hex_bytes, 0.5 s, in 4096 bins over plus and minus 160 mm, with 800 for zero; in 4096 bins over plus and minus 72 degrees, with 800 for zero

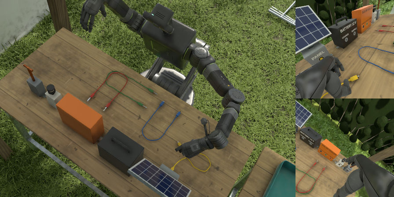R -173 1074 1042, 0 100 0, -56 0 -83, 96, tips 15 -12 123, 21 106 124, 4 106 125, -13 107 122, -28 104 102. L 268 1475 599, -17 93 34, 90 0 44, 15, tips 17 -25 107, 17 -68 108, 6 -43 74, -10 -40 65, -21 -39 59. Base. Camera 1527, 5 86 51, 100 -6 0

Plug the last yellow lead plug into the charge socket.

8008008008008008000008008008008008008008008008008008008008008008007F180D8F9800800800D8A800800800800800800800800800800800800800800800800800800
